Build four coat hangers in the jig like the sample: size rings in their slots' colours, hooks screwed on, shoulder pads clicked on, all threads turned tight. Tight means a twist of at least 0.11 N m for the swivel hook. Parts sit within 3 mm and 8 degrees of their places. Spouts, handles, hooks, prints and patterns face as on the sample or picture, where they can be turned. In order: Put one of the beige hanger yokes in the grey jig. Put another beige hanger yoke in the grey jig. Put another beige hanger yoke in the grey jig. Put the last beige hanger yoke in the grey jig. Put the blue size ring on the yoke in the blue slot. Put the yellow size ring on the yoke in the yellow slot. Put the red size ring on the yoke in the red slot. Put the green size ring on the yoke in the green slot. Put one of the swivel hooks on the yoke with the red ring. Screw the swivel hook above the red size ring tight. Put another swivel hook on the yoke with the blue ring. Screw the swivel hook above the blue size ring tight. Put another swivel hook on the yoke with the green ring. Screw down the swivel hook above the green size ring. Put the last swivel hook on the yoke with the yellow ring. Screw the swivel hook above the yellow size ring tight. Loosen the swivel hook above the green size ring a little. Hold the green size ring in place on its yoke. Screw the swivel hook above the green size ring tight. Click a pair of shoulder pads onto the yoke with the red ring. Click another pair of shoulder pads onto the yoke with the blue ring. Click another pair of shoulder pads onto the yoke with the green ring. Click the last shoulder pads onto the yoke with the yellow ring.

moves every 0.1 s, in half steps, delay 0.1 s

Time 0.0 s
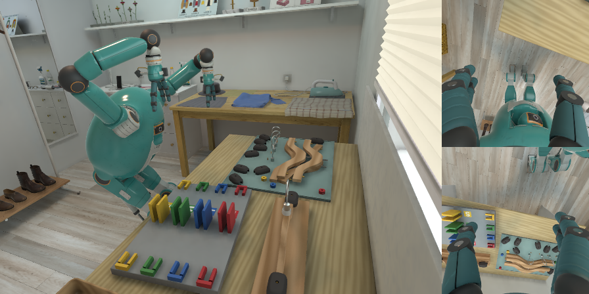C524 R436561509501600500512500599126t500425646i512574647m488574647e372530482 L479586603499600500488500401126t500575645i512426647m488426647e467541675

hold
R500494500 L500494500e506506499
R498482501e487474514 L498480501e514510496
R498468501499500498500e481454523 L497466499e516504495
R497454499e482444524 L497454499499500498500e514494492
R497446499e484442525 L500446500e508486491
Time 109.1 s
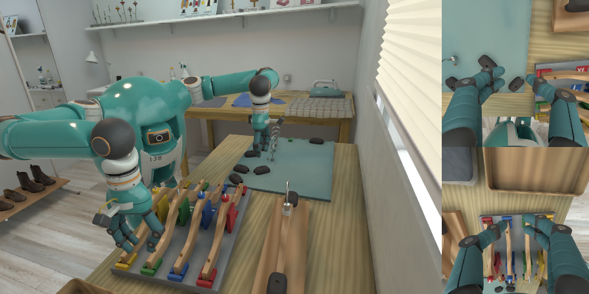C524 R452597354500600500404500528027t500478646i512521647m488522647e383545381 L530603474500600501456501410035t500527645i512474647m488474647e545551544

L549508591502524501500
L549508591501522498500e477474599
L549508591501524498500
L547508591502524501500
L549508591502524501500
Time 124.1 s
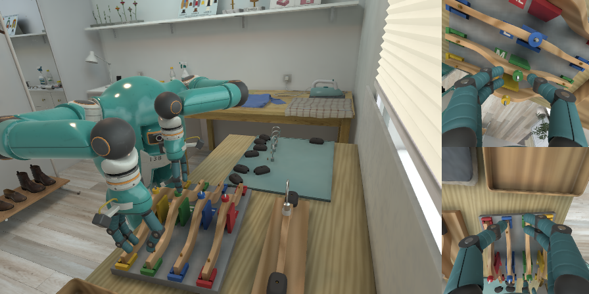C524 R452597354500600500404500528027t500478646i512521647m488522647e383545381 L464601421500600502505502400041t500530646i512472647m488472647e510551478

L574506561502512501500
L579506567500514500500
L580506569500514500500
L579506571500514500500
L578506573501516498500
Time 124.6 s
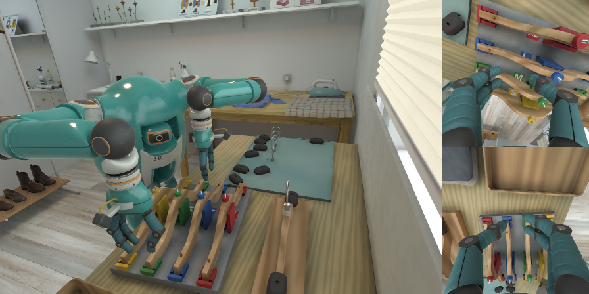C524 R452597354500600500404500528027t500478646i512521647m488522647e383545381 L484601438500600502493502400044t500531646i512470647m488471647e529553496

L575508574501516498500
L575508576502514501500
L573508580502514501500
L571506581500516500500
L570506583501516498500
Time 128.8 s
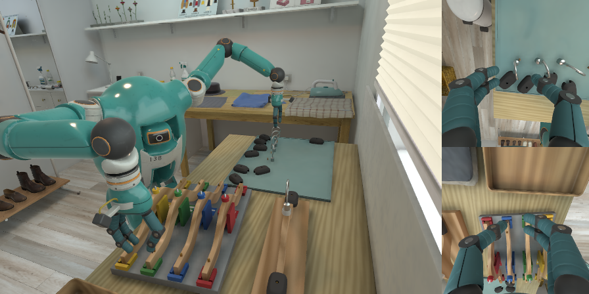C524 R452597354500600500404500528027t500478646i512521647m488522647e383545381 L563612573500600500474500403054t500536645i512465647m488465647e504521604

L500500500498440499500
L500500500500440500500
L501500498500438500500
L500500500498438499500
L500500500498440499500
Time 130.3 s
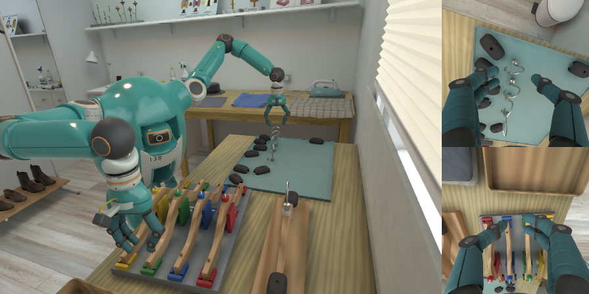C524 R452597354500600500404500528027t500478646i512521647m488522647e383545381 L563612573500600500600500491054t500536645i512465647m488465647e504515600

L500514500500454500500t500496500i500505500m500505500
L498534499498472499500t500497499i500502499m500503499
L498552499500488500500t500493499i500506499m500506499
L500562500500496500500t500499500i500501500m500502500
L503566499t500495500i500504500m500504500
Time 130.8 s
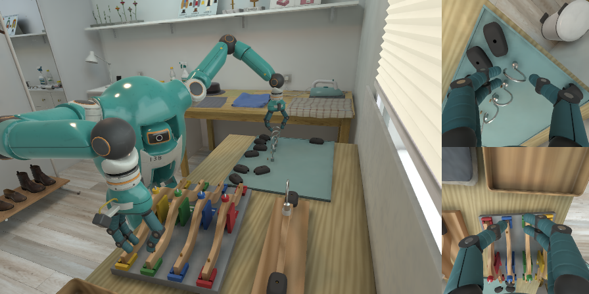C524 R452597354500600500404500528027t500478646i512521647m488522647e383545381 L563620573500600500598500520045t500531645i512469646m488470646e508517599

L500560500t500498500
L498550499t500496500i500505500m500505500
L500534500t500496500i500505500m500505500
L500518500i500505500m500505500
L500506500t500496500i500504500m500505500
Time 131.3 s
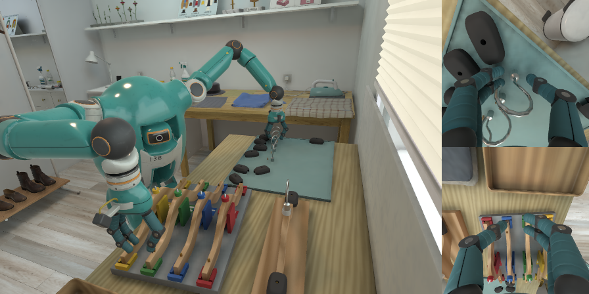C524 R452597354500600500404500528027t500478646i512521647m488522647e383545381 L563634573500600499598500520034t500526645i512475646m488475646e515523598

L500502500t500496500i500504500m500505500
Li500504500m500505500
Lt500496500i500504500m500505500
Li500504500m500505500
Lt500496500i500504500m500505500
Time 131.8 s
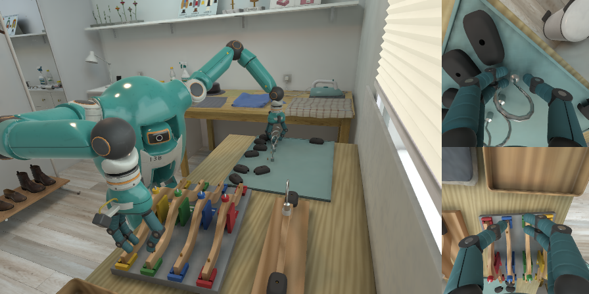C524 R452597354500600500404500528027t500478646i512521647m488522647e383545381 L563634573500600499598500520022t500521645i512481646m488482647e515524597

Lt500496500i500504500m500505500
Li500504500m500505500
Lt500496501i500504500m500505500
Li500504500m500505500
Lt500496500i500504500m500505500
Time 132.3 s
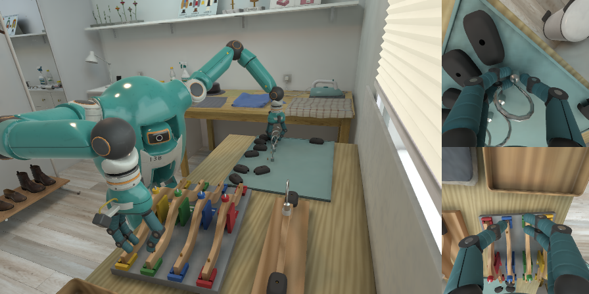C524 R452597354500600500404500528027t500478646i512521647m488522647e383545381 L563634573500600499598500520011t500515645i512486646m488489647e515524597

Lt500495500i500505500m500505500
Lt500498499i500501499m500502499
Lt500494497i500504498m500505497
L500500500t500489495i500508497m500508496
L500494500t500487494i500510496m500510495
L500484500t500489495
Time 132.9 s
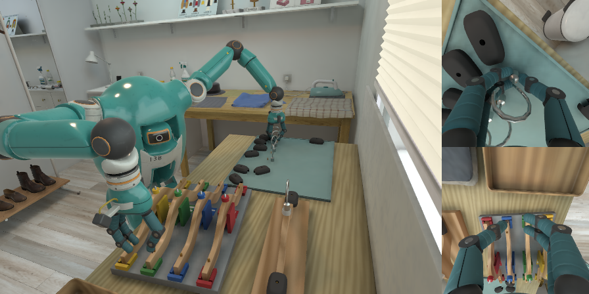C524 R452597354500600500404500528027t500478646i512521647m488522647e383545381 L563634573500600499598500520005t500512645i512488646m488492646e515524597

L500470496i500511495
L497454490500502500500m500505498
L493436480t500490496e472474506
L490426472500504500500e467474506
L485426457500506500500e471476503
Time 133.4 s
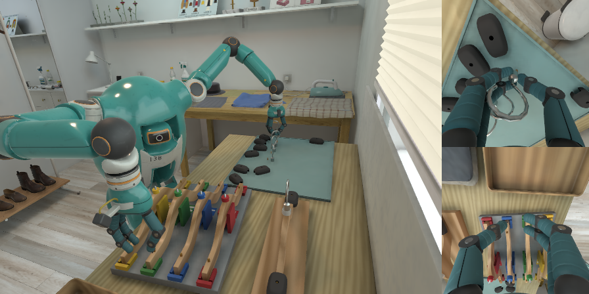C524 R452596354500600500404500528027t500478646i512521647m488522647e383544381 L562624571500600499598500519002t500511644i512488646m488495645e510519598

L480432442500508500500
L475444429500510500500
L471462419499512502500
L467476411499512502500
L466488404500512500500
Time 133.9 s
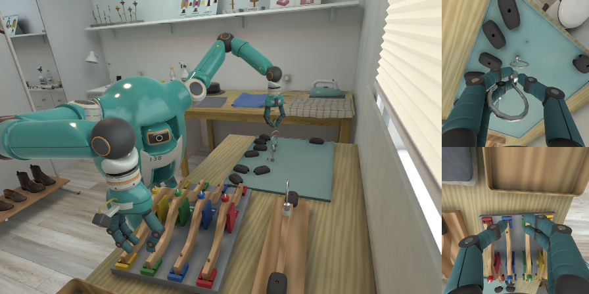C524 R452597354500600500404500528027t500478646i512521647m488522647e383545381 L556607554501600500599499510002t500511644i512488646m488495645e506514598

L465492401500514500500
L465494401497514501500
L464494403497512501500
L464494403499512502500
L464494403500514500500i500512495m500504499e590630459
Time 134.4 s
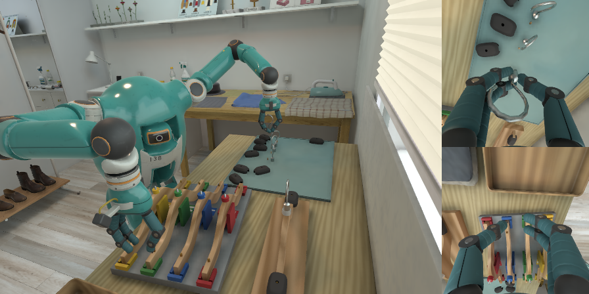C524 R452597354500600500404500528027t500478646i512521647m488522647e383545381 L546605527500600500600500498002t500511644i512488646m488495645e519526594

L463494401498514499500e586634432
L461492400500514500500
L460494402499512502500
L459494401499514502500e543552390
L458494403500514500500e531524387
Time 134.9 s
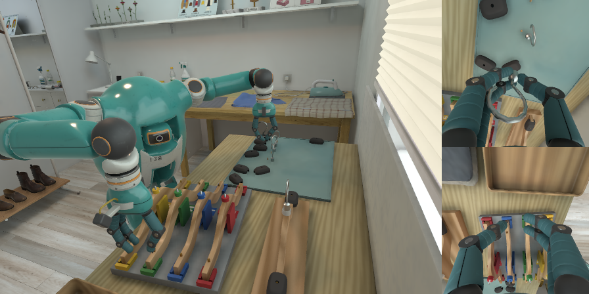C524 R452597354500600500404500528027t500478646i512521647m488522647e383545381 L536603501500600500599500485002t500511644i512488646m488495645e541558574

L458494403500514500500e520498387
L458496403500514500500e512484392
L460492403498514499500e504484396
L460494403497514501500e496482399
L458494403499514502500e490486399
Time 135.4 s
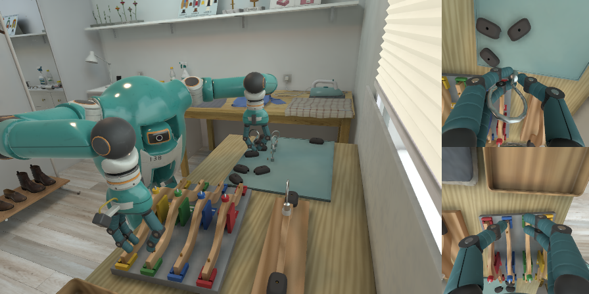C524 R452596354500600500404500528027t500478646i512521647m488522647e383544381 L524601474501600500596500472002t500511644i512488646m488495645e546558543

L459492405500514500500
L458494407500514500500e476488401
L459492405498514499500e469476407
L458492407498514499500i500513494e462482409
L456494406498514499500e455490410
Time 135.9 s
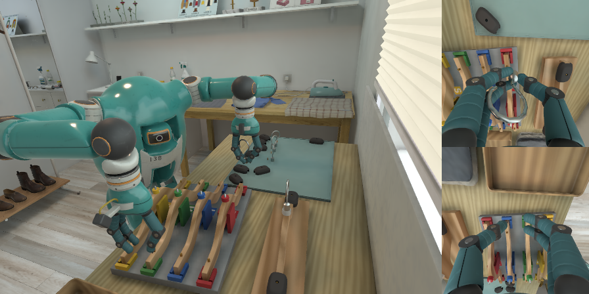C524 R452597354500600500404499528027t500478646i512521647m488522647e383545381 L513599447500600501591500459002t500511644i512488646m488495645e540554515

L456494406498514499500
L456494406498514499500
L456494406500512500500
L459496410500512500500
L465498423498512499500
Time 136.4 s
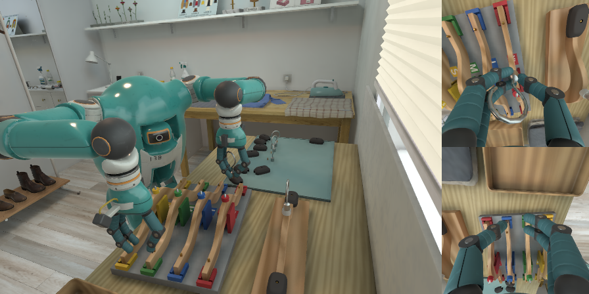C524 R452597354500600500404499528027t500478646i512521647m488522647e383544381 L501597421500600501585500448002t500511645i512489646m488495645e524551491

L471500438498510499500
L481502457498506499500
L488504476
L494504489500502500500
hold
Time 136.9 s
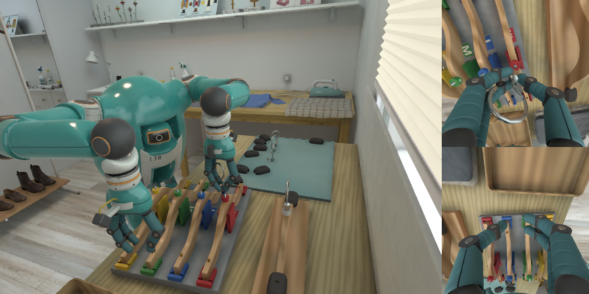C524 R452597354500600500404500528027t500478646i512521647m488522647e383544381 L494598406500600500581500441002t500511645i512489646m488495645e510550478

L500498500
hold
hold
L500500500
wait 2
L502502501499498502500
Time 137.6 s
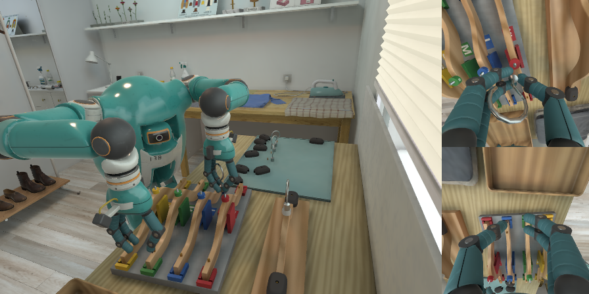C524 R452597354500600500404500528027t500478646i512521647m488522647e383544381 L494598406500600500581500441002t500511645i512489646m488495645e509550478

L504504502500496504500
L505506504500496504500
L507506505500494504500
L507508505501494507500
L507508505501494507500t500491496i500514494m500503499
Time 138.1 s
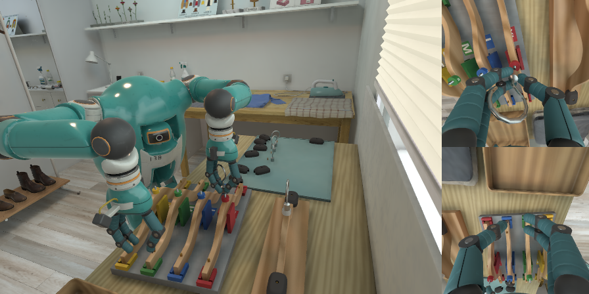C524 R452597354500600500404500528027t500478646i512521647m488522647e383544381 L495599407496600500583503444002t500511645i512489646m488495645e511551479

L507508505500496504500
L503508503501498503500
L499510502
L500512500
L500510500
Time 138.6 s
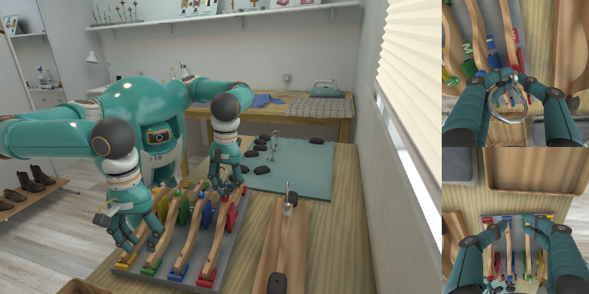C524 R452597354500600500404500528027t500478646i512521647m488522647e383544381 L496601407493600501584507446002t500511645i512489646m488495646e512553480

L500510500
hold
L500502500
hold
hold
L500502500500520500500
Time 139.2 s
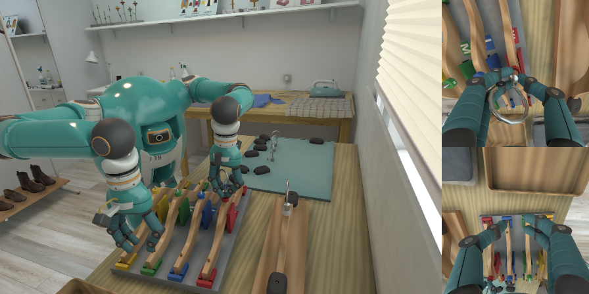C524 R452597354500600500404500528027t500478646i512521647m488522647e383544381 L496603407493600501584507446002t500511645i512489646m488495646e512554480

L498502499500542500500
L498502499500560500500
L499502497500572500500
L498502499500576500500
L496502498500574500500
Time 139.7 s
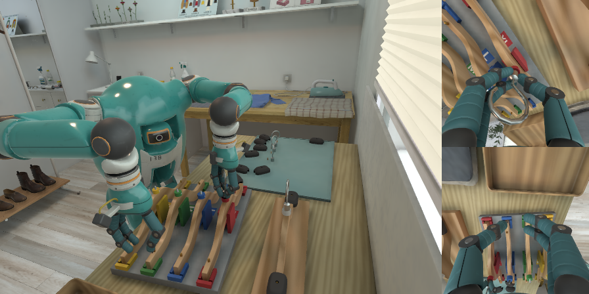C524 R452597354500600500404500528027t500478646i512521647m488522647e383544381 L495603407494600504548507413002t500511645i512489646m488495646e510554478

L498502499500564500500
L498502499500552500500t500493497i500511495m500502499
L500502500500530500500t500498499i500504499m500501500
Lt500501500i500499500m500499500
Lt500502500i500498500m500498500
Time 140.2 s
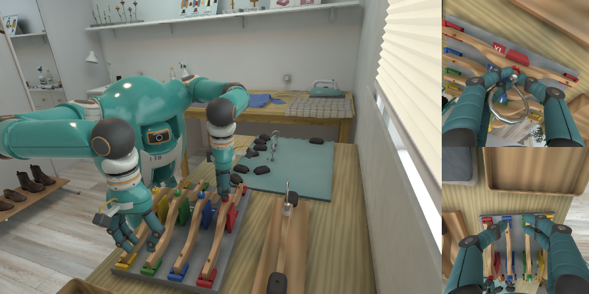C524 R452597354500600500404500528027t500478646i512521647m488522647e383544381 L495603407497600506505507400003t500512645i512488646m488495646e508553477

Lt500503500i500497500m500496500
Lt500504500i500496500m500495500
Lt500506500i500494500m500487501
L500500500t500504500i500494500m500486501
Li500498500m500492501
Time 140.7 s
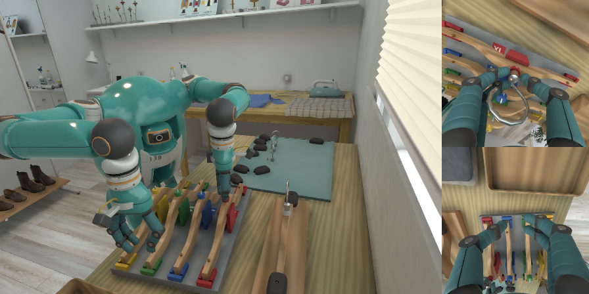C524 R452597354500600500404500528027t500478646i512521647m488522647e383544381 L495603407497600506505507400016t500518645i512482646m488487646e508553477

Lt500501501i500501501
Li500502500
L500498500m500501500
L500496500t500505500i500496500m500496500
L500486500t500513500i500487500m500487500
L502478501498500499500t500515500i500485500m500485500
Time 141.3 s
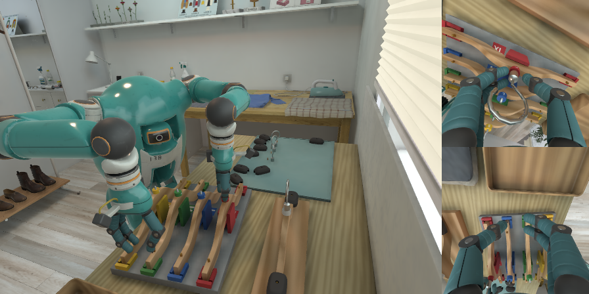C524 R452597354500600500404500528027t500478646i512521647m488522647e383544381 L495603407497600506505507400025t500522646i512480647m488480646e508553477

L507476505490500498500
L513476510482500497500
L518476514476500496500
L517474516476500496500
L508474516484500498500
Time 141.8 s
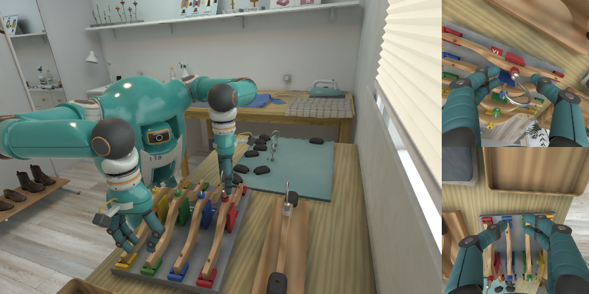C524 R452597354500600500404500528027t500478646i512521647m488522647e383544381 L498596409499600492505492400052t500535646i512466647m488466647e517550484

L498474514492500499500
L494478510
L494486508
L498494506
L499498502
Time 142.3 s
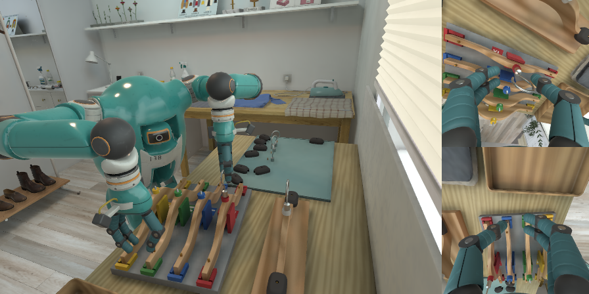C524 R452597354500600500404500528027t500478646i512521647m488522647e383544381 L498591413501599486505486401052t500535646i512466647m488466646e523548489

hold
hold
L493500497500502500500
L484498498
L474498500
L467498506
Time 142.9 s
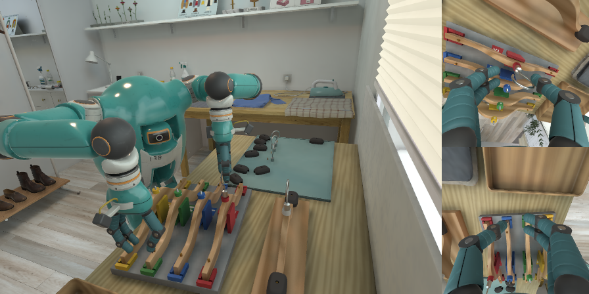C524 R452597354500600500404500528027t500478646i512521647m488522647e383544381 L496590412500599486504486401052t500535646i512466647m488466646e522548489

L469500518
L476500527
L491500533
L505500535
L518500531
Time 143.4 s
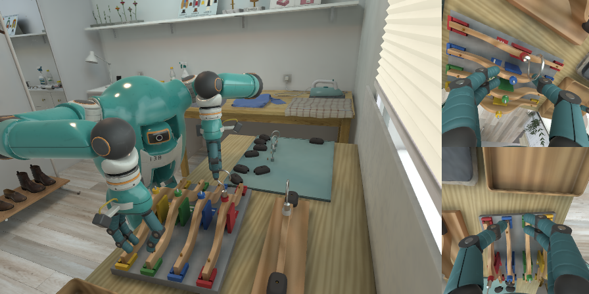C524 R452597354500600500404500528027t500478646i512521647m488522647e383544381 L490590418501599486504486401053t500536646i512466647m488466646e524548490

L527500524t500498499
L535500510
L536500497t500498499
L531500482t500499500
L524502473
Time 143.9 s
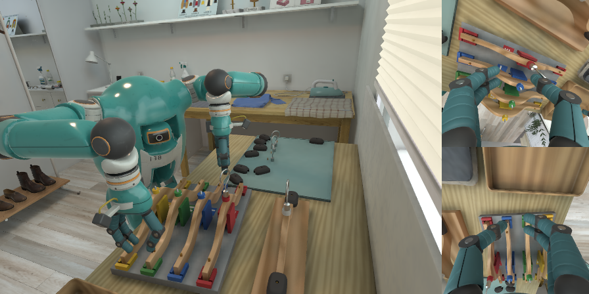C524 R452596354500600500404500528027t500478646i512521647m488522647e383544381 L497590422500599486504486401051t500534645i512466647m488466646e528548496

L510502465
L497500464t500502501
L482500469t500503501
L473500476
L466500488t500503500
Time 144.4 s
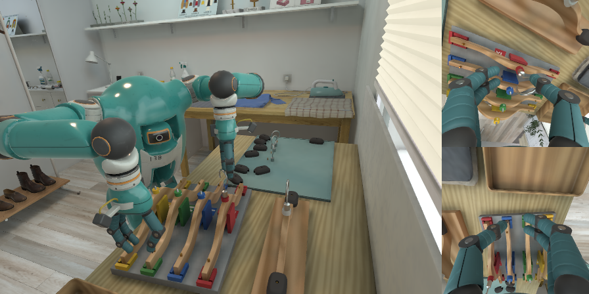C524 R452597354500600500404500528027t500478646i512521647m488522647e383544381 L498590414500599486504486401050t500533645i512466647m488466646e524548490

L464500503
L468498515
L474498526
L489500532
L503500536t500499500
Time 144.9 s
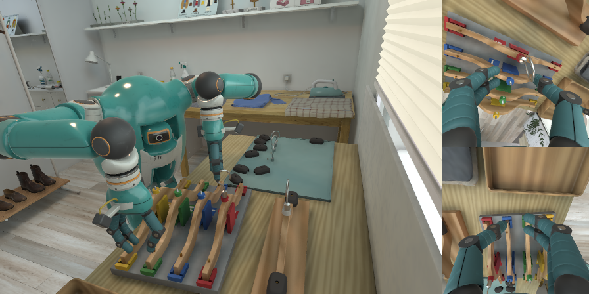C524 R452597354500600500404500528027t500478646i512521647m488522647e383544381 L490590415501599486504486401054t500537645i512466647m488466646e522548489

L515500532t500498500
L527500524t500497500
L534500512t500497500
L537500500t500497500
L534500486t500498500
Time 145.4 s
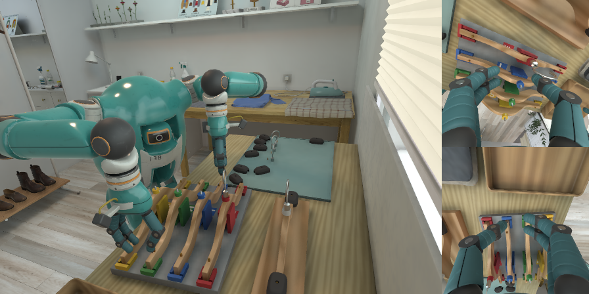C524 R452597354500600500404500528027t500478646i512521647m488522647e383544381 L494590422500599486504486401053t500536646i512466647m488466646e528548495

L525502476
L511502468
L497500464t500502500
L483500467
L474500474t500503500
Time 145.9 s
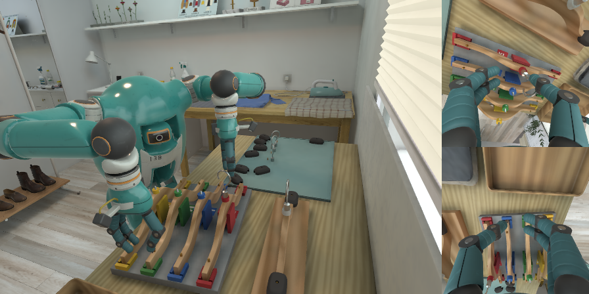C524 R452597354500600500404500528027t500478646i512521647m488522647e383544381 L500590416500599486504486401049t500533645i512466647m488466646e525548492

L469500487t500503500
L466500499
L467500512t500502500
L473498524
L487498531
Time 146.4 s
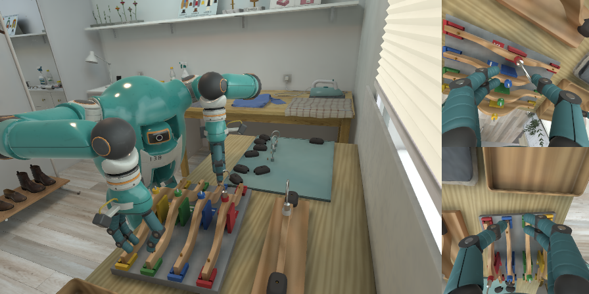C524 R452597354500600500404500528027t500478646i512521647m488522647e383544381 L491590414500599486504486401053t500536645i512466647m488466646e521548488

L500500537t500499500
L514500534t500498500
L524500525t500497500
L531500513
L536502502t500497500
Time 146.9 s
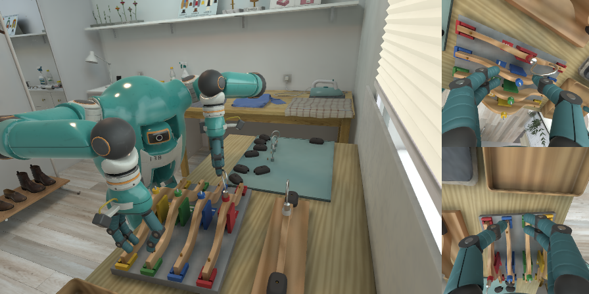C524 R452597354500600500404500528027t500478646i512521647m488522647e383544381 L492590422500599486504486401054t500537646i512466647m488466646e527548494

L535502488
L527502476
L516504467
L504506463
L490504468t500502500
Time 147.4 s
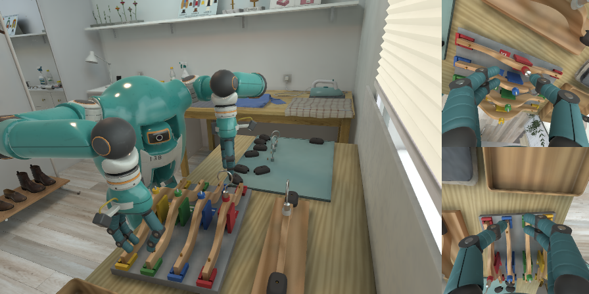C524 R452596354500600500404500528027t500478646i512521647m488522647e383544381 L500590418500599486504486401050t500533645i512466647m488466646e527549494

L480502475
L476500486t500503500
L476500495
L478500500t500504500
L478500500500502500500t500505500
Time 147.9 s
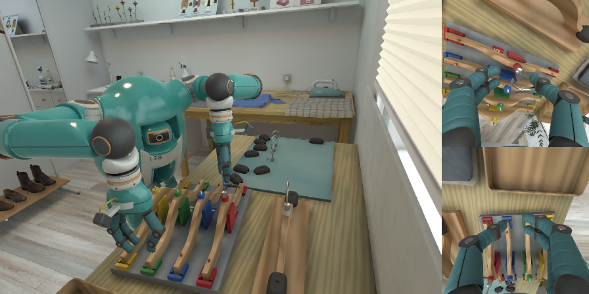C524 R452596354500600500404500528027t500478646i512521647m488522647e383544381 L496591413501599486505486401050t500533645i512466647m488466646e522548489

L480500501
L481498503t500504501
hold
hold
hold
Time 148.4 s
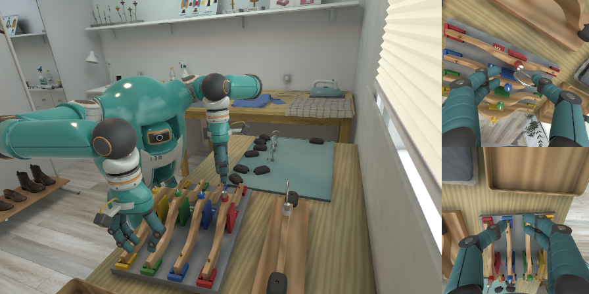C524 R452597354499600500404499528027t500478646i512521647m488522647e383544381 L495591413501599486506486401053t500537646i512466647m488466646e522548489

L494500500500502500500t500501500
L501500498
L503498497t500501500
L507498499t500500499
L511494500t500499500
L513488501500502500500
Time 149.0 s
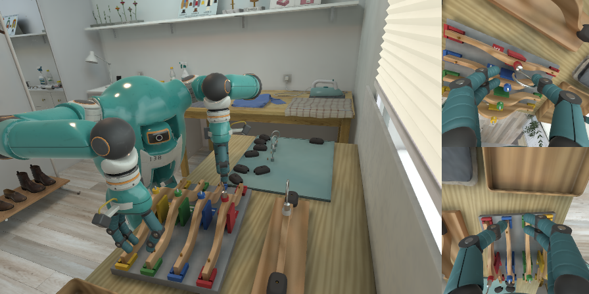C524 R451597354500600500404500528027t500478646i512521647m488522647e382544381 L496591413501599486505486401054t500537646i512466647m488466646e522548489

L512480503
L511474505t500496500i500504500m500504500
L514474519502496501500t500497500i500502500m500502500
L518478535502490501500t500493498i500505499m500505499
L528490557502482501500t500498500i500502500m500502500
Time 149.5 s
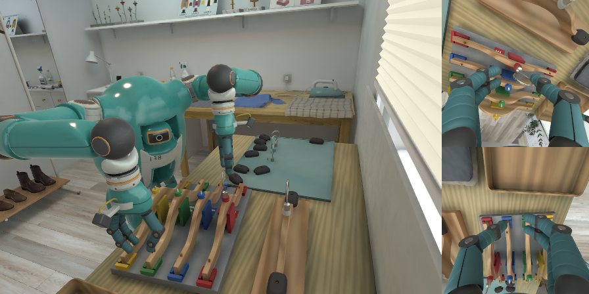C524 R452597354500600500404500528027t500478646i512521647m488522647e383544381 L499586415501599487505487401049t500534646i512468647m488468647e523545491

L537504573502478501500t500494499i500505499m500505499
L541516584504476502500t500498500i500501500m500501500
L543524589504474502500t500501500i500499500m500499500
L545526592504474502500t500503501m500498501
L545526592504474502500
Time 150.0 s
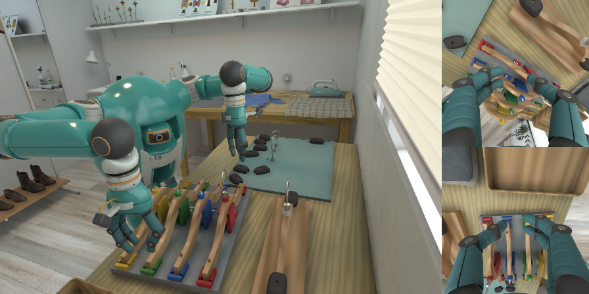C524 R452597354500600500404500528027t500478646i512521647m488522647e383544381 L509587435503599489526489404040t500529645i512472646m488471646e536547508

L545526592506474502500
L545526592506474502500
L545526592504474502500
L545526592504474502500
L545526592504474502500
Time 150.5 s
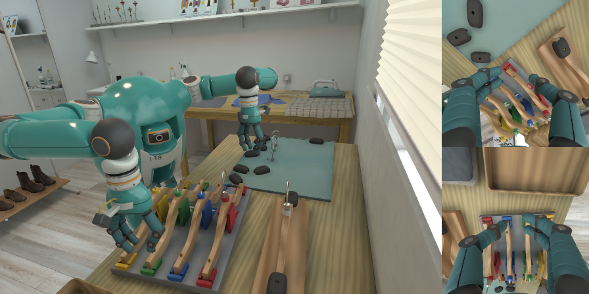C524 R452597354500600500404500528027t500478646i512521647m488522647e383544381 L521595461504600493549492413045t500531646i512470646m488470647e544550534

L545526592503474503500
L546526593505474504500
L546526593506474502500
L546526593504474502500
L545526592501474503500
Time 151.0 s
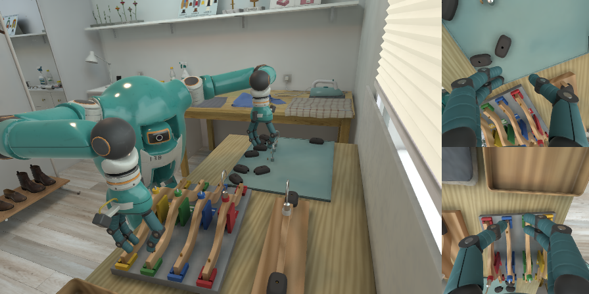C524 R452597354500600500404500528027t500478646i512521647m488522647e383544381 L534602486503600497570496428045t500531646i512470646m488470647e544550561

L545524592503474503500
L545524590503474503500
L539522579501478503500
L531518567502482501500
L522514546502486501500
